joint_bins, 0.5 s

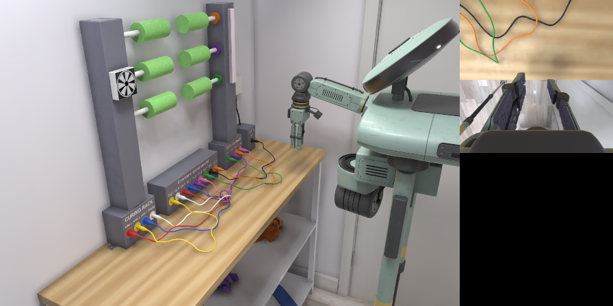R joints 101 108 -71 98 111 -104 3, 546 -355 131, 2 0 -100, 0 -100 0, 42. Torso joints 579. Base. Camera 25 1091 753, 46 -79 -40, -87 -49 -3

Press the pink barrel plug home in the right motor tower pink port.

128 128 128 128 128 128 128 88 128 128 128 128
